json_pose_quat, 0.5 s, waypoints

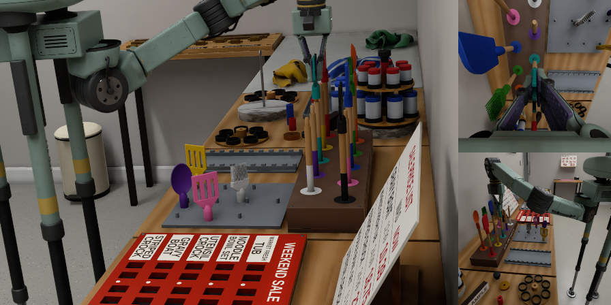R 747 -44 268, 0 0 -100, -99 11 0, 5. Base. Camera 757 -1766 655, -12 94 -31, 99 10 -8
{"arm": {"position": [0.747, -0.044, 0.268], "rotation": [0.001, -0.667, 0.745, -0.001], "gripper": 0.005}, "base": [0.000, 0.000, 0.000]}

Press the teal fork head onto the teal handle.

{"arm": {"position": [0.747, -0.044, 0.252], "rotation": [0.000, -0.667, 0.745, 0.000], "gripper": 0.000}}
